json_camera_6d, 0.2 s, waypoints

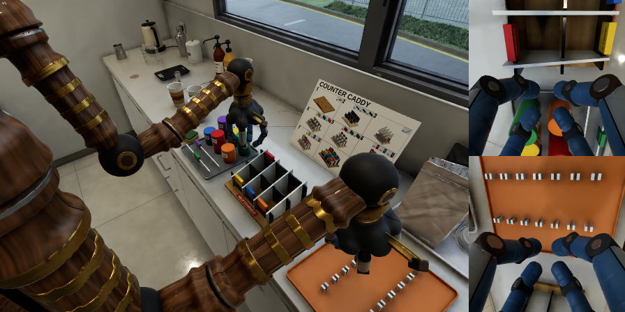R 284 208 619, 29 61 73, -94 4 34, 25, tips 0 -23 179, 22 0 178, 0 22 178, -23 0 178. L 50 -50 1009, 12 73 68, -21 68 -70, 30, tips 0 25 179, 25 0 179, 0 -25 178, -25 0 178. Base. Camera 1641, -9 -75 -65
{"right": {"position": [0.284, 0.208, 0.619], "rotation": [-0.180, 0.788, -0.589, -0.941, 0.037, 0.337], "gripper": 0.025, "thumb": [0.000, -0.023, 0.179], "index": [0.022, 0.000, 0.178], "middle": [0.000, 0.022, 0.178], "ring": [-0.023, 0.000, 0.178]}, "left": {"position": [0.050, -0.050, 1.009], "rotation": [0.970, 0.061, -0.237, -0.214, 0.683, -0.699], "gripper": 0.030, "thumb": [0.000, 0.025, 0.179], "index": [0.025, 0.000, 0.179], "middle": [0.000, -0.025, 0.178], "ring": [-0.025, 0.000, 0.178]}, "base": [0.000, 0.000, 0.000]}

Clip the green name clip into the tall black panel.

{"right": {"position": [0.284, 0.208, 0.619], "rotation": [-0.180, 0.788, -0.589, -0.941, 0.037, 0.338], "gripper": 0.025, "thumb": [0.000, -0.023, 0.178], "index": [0.022, 0.000, 0.178], "middle": [0.000, 0.022, 0.178], "ring": [-0.022, 0.000, 0.178]}, "left": {"position": [0.005, -0.051, 1.033], "rotation": [0.970, 0.061, -0.237, -0.214, 0.678, -0.703], "gripper": 0.030, "thumb": [0.000, 0.024, 0.179], "index": [0.025, -0.001, 0.179], "middle": [0.001, -0.024, 0.179], "ring": [-0.024, 0.000, 0.178]}, "base": [0.000, 0.000, 0.000]}
